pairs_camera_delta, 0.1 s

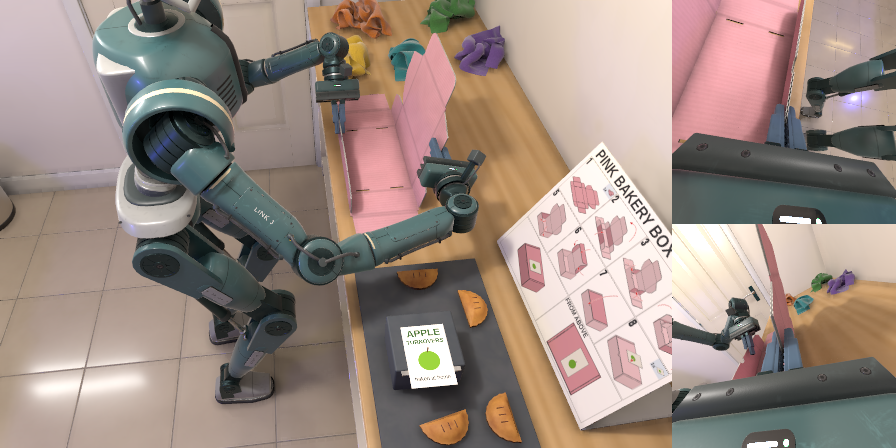R 222 -175 1177, -10 -74 66, 96 9 25, 4. L 10 -245 1378, 7 99 8, -100 8 -6, 3. Base. Camera 917, -3 -67 -74

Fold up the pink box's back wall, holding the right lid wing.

R: position x=+0 y=+0 z=+1 rotation rx=-0.1 ry=-0.3 rz=+0.3 grip=+40 | L: position x=-1 y=+4 z=+5 rotation rx=+0.0 ry=-0.3 rz=+0.8 grip=-3
